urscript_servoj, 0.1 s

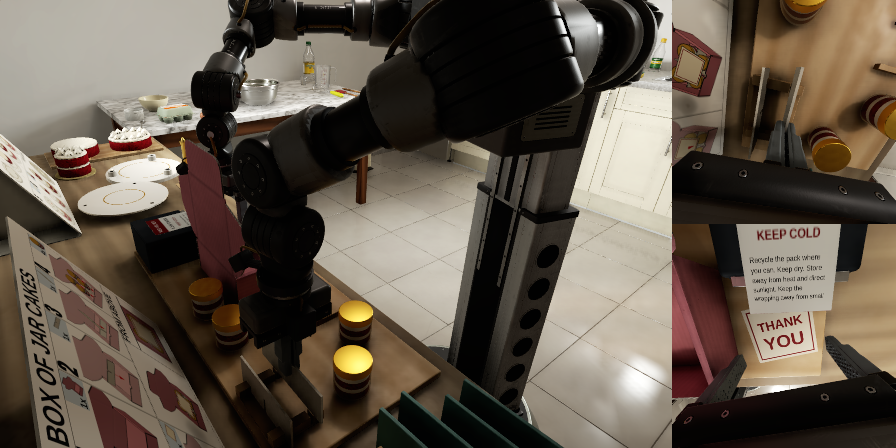R joints 94 21 -127 88 -55 5 -51, 551 -218 72, 0 0 -100, 47 -88 0, 110. L joints 95 33 -124 94 -58 1 -102, 532 293 83, 0 0 -100, -95 -30 0, 2. Torso joints 776. Base. Camera 626 727 528, -31 -83 -46, -94 34 1
servoj([1.6397, 0.3701, -2.2082, 1.5358, -0.9637, 0.0836, -0.8871]) # right
rq_move(0) # right
servoj([1.6494, 0.5825, -2.1635, 1.6467, -1.0144, 0.0219, -1.7815]) # left
rq_move(250) # left
set_torso([0.776])
set_base([0.000, 0.000, 0.0000])

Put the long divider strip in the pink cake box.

servoj([1.7314, 0.5867, -2.1265, 1.7374, -1.0885, 0.0549, -1.7060]) # left
rq_move(254) # left
set_base([0.000, 0.000, 0.0001])
